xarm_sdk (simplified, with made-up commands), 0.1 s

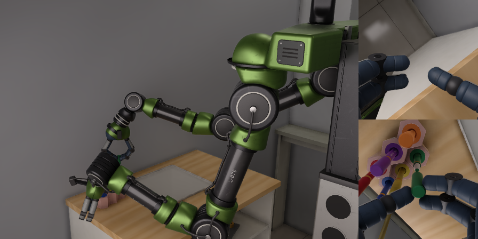R 704 162 159, 0 0 -100, -51 -86 0, 5, tips 0 -12 130, 12 13 131, -12 8 130. L 561 415 93, 32 17 -93, 70 -70 11, 19, tips 0 19 130, 12 -18 131, -12 -17 131. Base. Camera -430 1055 781, 64 -70 -31, -73 -68 1
right.set_servo_cartesian([703.7, 162.0, 159.2, -179.9, -0.3, -30.7])
right.set_gripper_position(37)
right.move_thumb(0.0, -12.4, 129.5)
right.move_index(11.5, 12.8, 131.0)
right.move_middle(-11.5, 7.5, 129.9)
left.set_servo_cartesian([561.0, 415.2, 93.0, 173.2, -19.8, 47.5])
left.set_gripper_position(131)
left.move_thumb(0.0, 19.1, 129.8)
left.move_index(11.5, -17.5, 130.9)
left.move_middle(-11.5, -17.5, 130.5)
base.move(0.0, 0.0, 0.0)

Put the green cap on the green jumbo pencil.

right.set_servo_cartesian([704.2, 162.6, 148.1, -179.9, -0.3, -30.7])
right.set_gripper_position(16)
right.move_thumb(0.0, -10.5, 128.8)
right.move_index(11.5, 9.8, 129.3)
right.move_middle(-11.5, 7.6, 129.9)
left.set_servo_cartesian([561.1, 415.0, 93.0, 173.2, -19.8, 47.5])
left.set_gripper_position(130)
left.move_thumb(0.0, 19.3, 130.5)
left.move_index(11.5, -17.3, 130.7)
left.move_middle(-11.5, -17.8, 130.4)
base.move(0.0, 0.2, 0.0)
